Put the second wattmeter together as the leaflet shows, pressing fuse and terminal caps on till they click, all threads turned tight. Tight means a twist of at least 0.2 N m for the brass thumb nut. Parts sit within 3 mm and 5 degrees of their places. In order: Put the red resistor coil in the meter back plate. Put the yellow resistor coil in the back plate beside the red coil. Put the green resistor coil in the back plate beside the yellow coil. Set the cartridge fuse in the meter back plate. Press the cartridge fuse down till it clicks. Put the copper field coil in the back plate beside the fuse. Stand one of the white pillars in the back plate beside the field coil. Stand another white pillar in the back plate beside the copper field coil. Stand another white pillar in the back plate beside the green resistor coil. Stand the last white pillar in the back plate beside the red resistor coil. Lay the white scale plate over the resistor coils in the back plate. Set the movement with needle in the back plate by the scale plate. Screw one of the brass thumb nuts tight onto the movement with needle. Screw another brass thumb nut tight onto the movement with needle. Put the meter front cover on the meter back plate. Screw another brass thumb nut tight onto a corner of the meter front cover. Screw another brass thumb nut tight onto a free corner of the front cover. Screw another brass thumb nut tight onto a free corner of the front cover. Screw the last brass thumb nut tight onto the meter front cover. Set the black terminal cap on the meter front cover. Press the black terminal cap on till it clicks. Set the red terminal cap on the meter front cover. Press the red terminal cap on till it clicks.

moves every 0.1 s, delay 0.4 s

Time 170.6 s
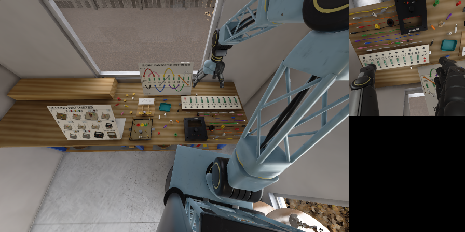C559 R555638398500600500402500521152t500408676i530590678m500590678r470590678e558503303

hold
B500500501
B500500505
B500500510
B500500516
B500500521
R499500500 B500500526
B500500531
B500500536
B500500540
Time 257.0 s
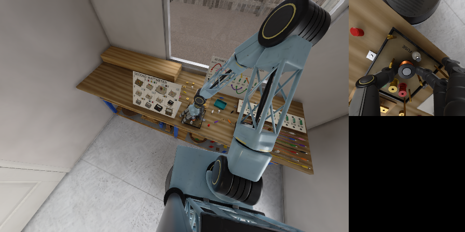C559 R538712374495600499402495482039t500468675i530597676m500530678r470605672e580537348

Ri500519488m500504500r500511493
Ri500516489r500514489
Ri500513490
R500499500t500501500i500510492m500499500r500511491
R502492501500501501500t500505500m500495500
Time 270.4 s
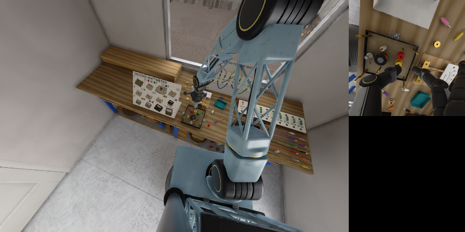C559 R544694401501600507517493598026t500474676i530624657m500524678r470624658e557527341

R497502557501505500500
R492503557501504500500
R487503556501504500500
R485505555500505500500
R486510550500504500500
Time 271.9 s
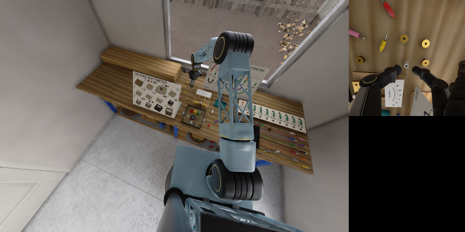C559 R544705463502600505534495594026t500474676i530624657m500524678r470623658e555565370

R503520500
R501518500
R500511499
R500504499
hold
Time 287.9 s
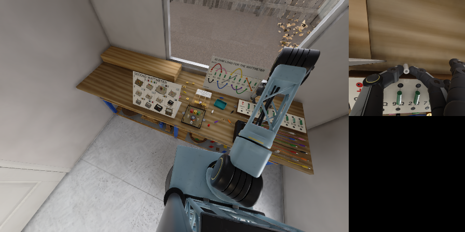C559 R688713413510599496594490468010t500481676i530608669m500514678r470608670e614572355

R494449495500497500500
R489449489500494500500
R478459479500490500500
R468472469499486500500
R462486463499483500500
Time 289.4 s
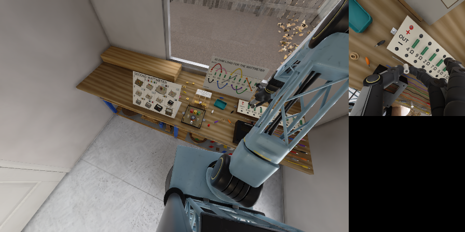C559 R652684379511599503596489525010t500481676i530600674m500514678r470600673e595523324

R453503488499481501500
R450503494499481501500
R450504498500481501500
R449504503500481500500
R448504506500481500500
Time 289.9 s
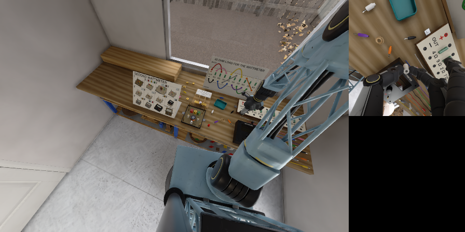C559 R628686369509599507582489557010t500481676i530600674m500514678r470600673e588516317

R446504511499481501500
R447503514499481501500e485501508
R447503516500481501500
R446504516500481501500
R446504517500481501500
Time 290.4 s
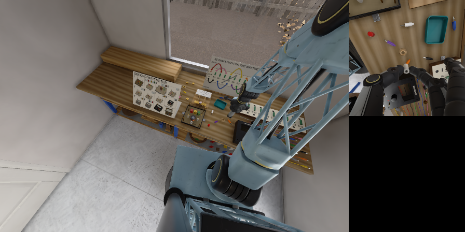C559 R599688370506599509555489583010t500481676i530600674m500514678r470600673e578514319

R448506517500482500500
R452511515501484500500
R458516513501486501500
R473519509500490501500
R488517504
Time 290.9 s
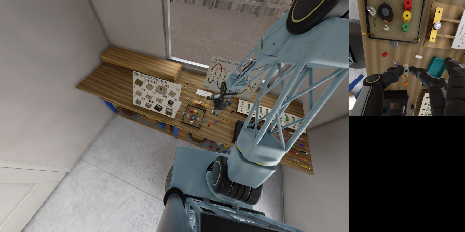C559 R574690378503599510526490596010t500481676i530600674m500514678r470600673e567516325

R496511501
hold
hold
hold
R501500500500499500500
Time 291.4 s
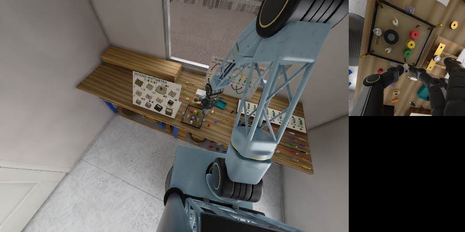C559 R559698383501599510509490599010t500481676i530600674m500514678r470600673e561522334

hold
hold
hold
hold
R500502500
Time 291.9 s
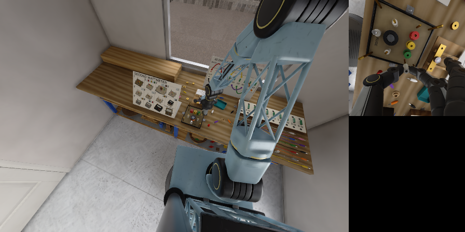C559 R559698383501599510508490599010t500481676i530600674m500514678r470600673e562522335

R500504500499500500500
R500505500
R500505500499500500500
R500505500
R500505500
R500505500
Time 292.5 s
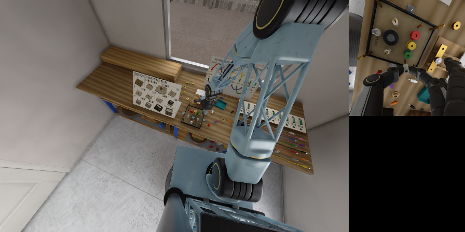C559 R559700383501600509508491599010t500481676i530600674m500514678r470600673e562523336

R500505500
R500505500
R501505500
R501505500
R500505500
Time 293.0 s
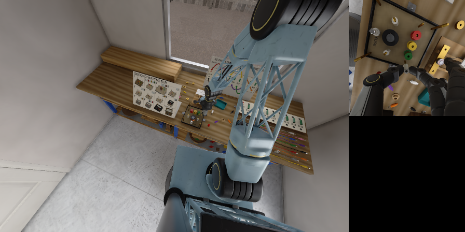C559 R559702384501600509508491599010t500481676i530600674m500514678r470600673e562525338

R500506500
R500506499
R500505499
R500505500
R500505500
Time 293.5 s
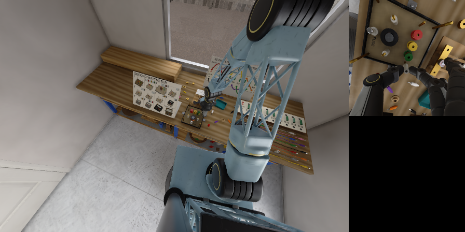C559 R559705384501600509508491599010t500481676i530600674m500514678r470600673e561527341

R500505500
R500505500
R500505500
R500506500
R500505500
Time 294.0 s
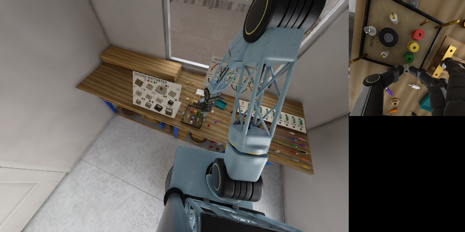C559 R559708383501600509508491599010t500481676i530600674m500514678r470600673e560529343

R500505500
R500505500
R500505500
R500504500
R500500500
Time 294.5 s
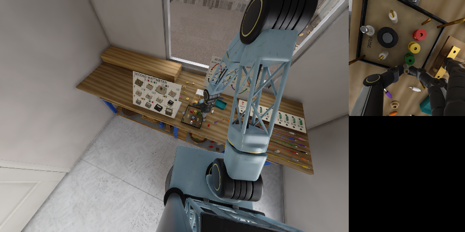C559 R559711384501600509508491599010t500481676i530600674m500514678r470600673e560531345

R500499500
hold
hold
hold
hold
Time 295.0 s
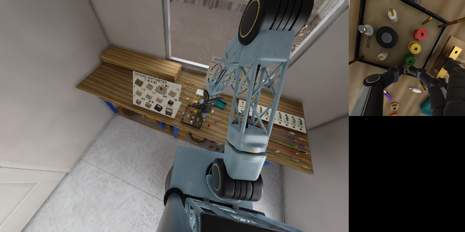C559 R559711384501600509508491599010t500481676i530600674m500514678r470600673e560531346

Rt500504499m500495499r500500501
R500499500t500501500m500498500r500500501
Rt500499500m500500499r500499500
R500498500m500500499r500499500
R500495500t500499500m500501500
R500490500t500499500m500501500
R500485500t500497500m500503500
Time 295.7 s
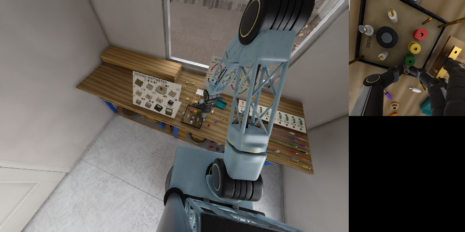C559 R559711384501600509508491599011t500480676i530600674m500515678r470600674e560531346

R501482500t500495500m500504500
R501488499t500497500i500507496m500505500r500507496
R500495500i500515491r500515491
Ri500516490r500519488
Ri500515489r500516489
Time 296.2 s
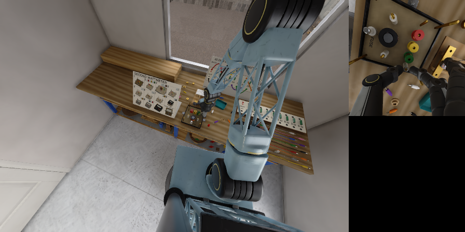C559 R559706384501600509508491599017t500477676i530600674m500518678r470600674e561527341

R500499499t500499500i500511492m500502500r500510492
R501493499t500498500i500508494m500503500r500506495
R503485498
R510475494500499499500
R519469489499498499500i500501499
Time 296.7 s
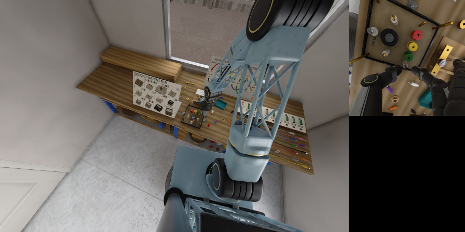C559 R559704384501600509508491599023t500476676i530620661m500522678r470621660e561526340

R531473481499496498500
R542483475499495498500
R546493472500495498500
R547499471499495498500
R547502470499494498500
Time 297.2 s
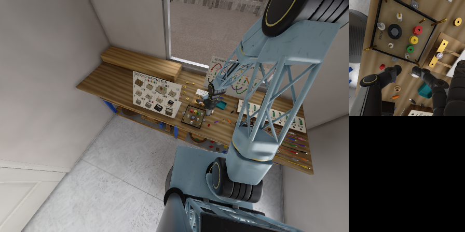C559 R566692379502600509505491599027t500474676i530623659m500524678r470624657e566517328

R547503471499494498500
R548503471500495498500
R547503471500495497500
R547503471500494497500
R547503471499494497500
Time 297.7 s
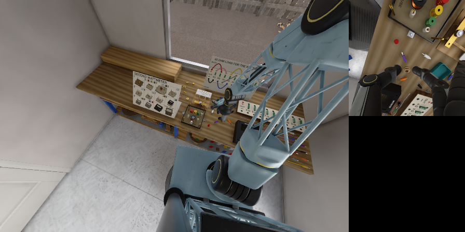C559 R590691363504600508494492600027t500474676i530623659m500524678r470624657e580514319

R548503471500495497500
R547503470500495497500
R547502470500494498500
R547502470500494498500
R548503470500495497500
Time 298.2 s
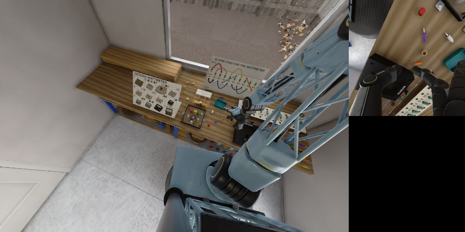C559 R614693348508599509484492598027t500474676i530623659m500524678r470624657e594514311

R548503470500495497500
R547503471500495497500
R548503470500494498500e527506473
R547503471500494498500
R549502470500494497500
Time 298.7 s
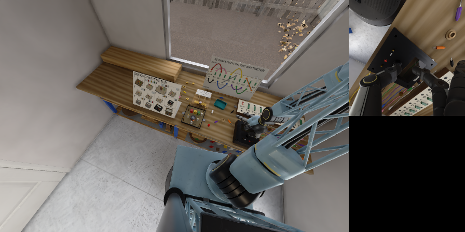C559 R639695332511599510474493596027t500474676i530623659m500524678r470624657e610516298

R549502469500495497500e524508470
R547503470501495497500e522509471
R546503473501495497500e523510468
R545504472501494498500e524512465
R541510474500495498500e525516468
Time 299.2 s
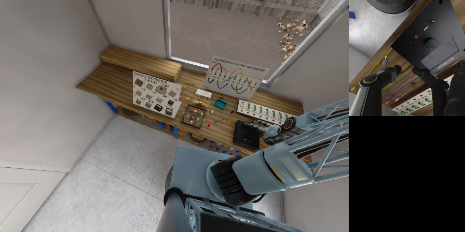C559 R665696316513598512463494593027t500474676i530623659m500524678r470624657e624520282

R536516477500496498500e525519475
R524519485501497498500
R512517492
R503511498
hold
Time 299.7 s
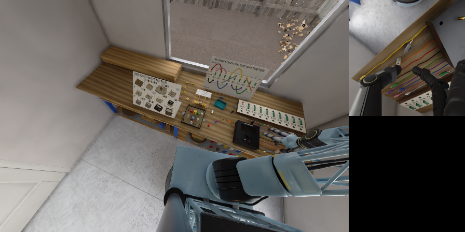C559 R686701302515598514455494589027t500474676i530623659m500524678r470624657e637528264

hold
hold
hold
hold
R499508501
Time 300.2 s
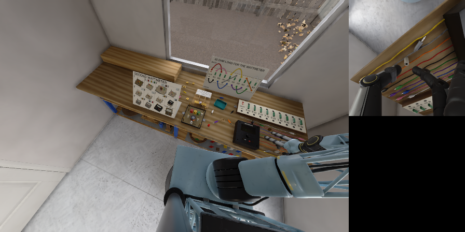C559 R688705301516598515454494589027t500474676i530623659m500524678r470624657e641532264

R499516502499500500500
R499520502
R500517501
R500511499
R500504500
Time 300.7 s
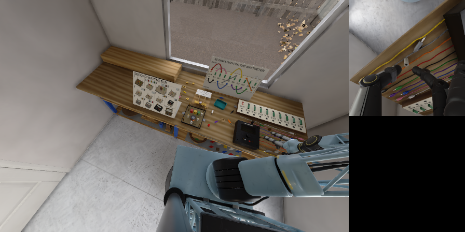C559 R688709301516598514454495589027t500474676i530623659m500524678r470624657e643534267

hold
Rt500503500m500499500
Rt500506500m500495500
hold
Rt500506500m500495500
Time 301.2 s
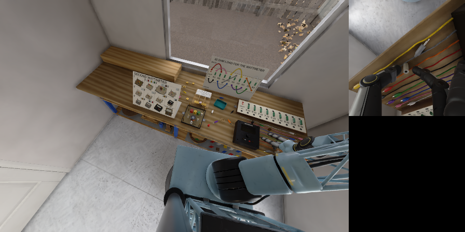C559 R688713302516598514454495589027t500474676i530623659m500524678r470624657e645537270

Rt500506500m500495500
Rt500506500m500495500
Rt500506500m500495500
Rt500502499i500501499m500497499
Rt500504497i500498502m500492496r500494505
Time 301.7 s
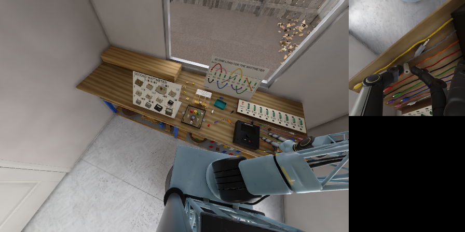C559 R688713301516598514454495589014t500481676i530623659m500518678r470624657e645537271

Ri500494505r500493506
Rt500507498i500492506m500491497r500492506
Ri500493506r500492506
Ri500496503m500493498r500492506
Rm500492498r500492505
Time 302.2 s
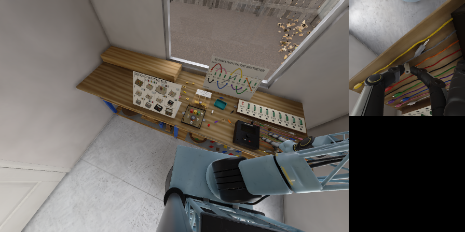C559 R688713301516598514454495589010t500483676i530620661m500516677r470620661e645537271

Ri500499500r500492505
R500498500i500499501r500493504
R499488500i500497502m500491497r500492504
R498476501500499500500i500496503
R490463505500496500500i500498501r500496502
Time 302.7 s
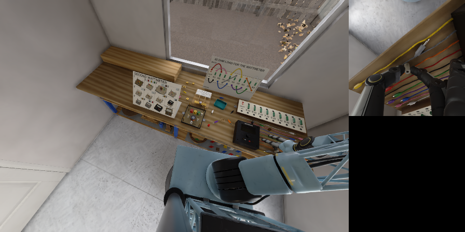C559 R688713301516598514454495589010t500484676i530611668m500517678r470607670e645537271

R480458512500492500500
R468463519500488500500
R458474524500484500500i500498501
R453486528500482501500i500496502
R451493529500481501500
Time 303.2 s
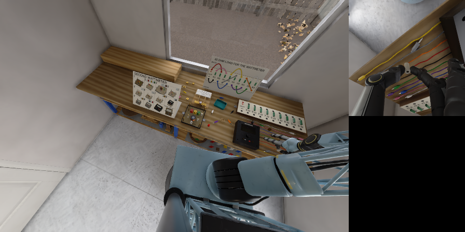C559 R684700304516598515449495586010t500484676i530608670m500517678r470600673e636527264

R450497529501481501500t500505498i500496502
R449498529501481501500i500496502
R449499529500481501500
R450499529500481500500
R450498529500481500500
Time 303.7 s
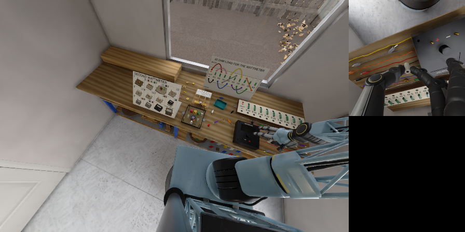C559 R660692318510598519425495566010t500484676i530604672m500517678r470600673e625519268

R449498529500481501500
R450498529500481501500
R450498529500481501500
R450498529501481501500
R450498529501481501500
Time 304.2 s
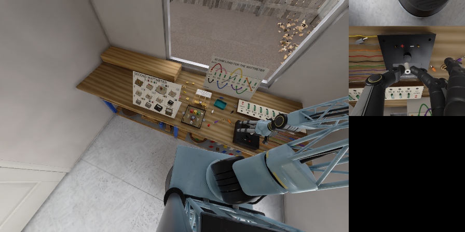C559 R632691335503598521406495534010t500484676i530601673m500517678r470600674e618515280

R450499529500481500500
R449498529500481500500
R449498529500481501500
R451498529500481501500
R451498529501481501500
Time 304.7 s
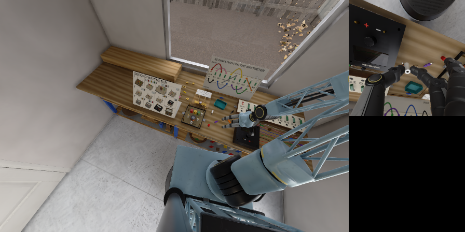C559 R608690349496598521400495503010t500484676i530601673m500517678r470600674e610515293

R449498529501481501500
R450498529500481501500
R451498530500481501500
R450498530500481501500
R449498529501481500500e495513528
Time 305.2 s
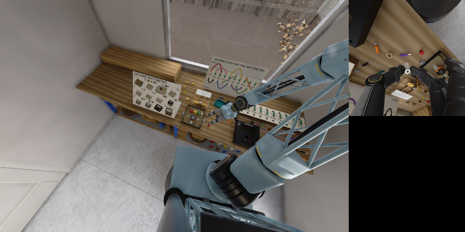C559 R583689364489598518405495470010t500484676i530601673m500517678r470600674e606517305

R450498529501481500500e494515529
R450499529500481501500e497518530
R450501529500482501500e499522532
R452505528500482501500e497526536
R457514525501484500500e493528538
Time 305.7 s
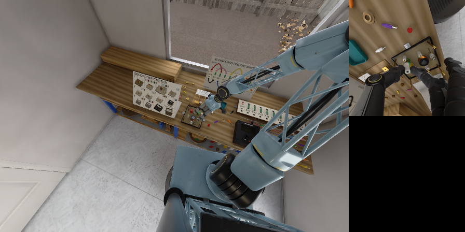C559 R554688381484598513423495436010t500484676i530601673m500517678r470600674e604523319

R465522520501487500500e490528537
R479524512500492501500e491522528
R491518505e493513517
R499510501e497505507
R501503499501500500500e499501501
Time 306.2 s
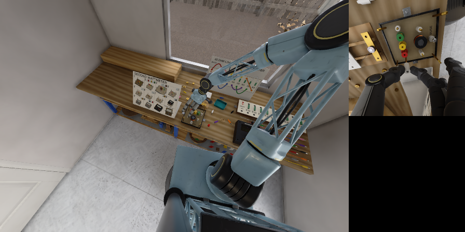C559 R534693393481598508443495418010t500484676i530601673m500517678r470600674e601537337

Re499499499
R500499500
hold
hold
hold
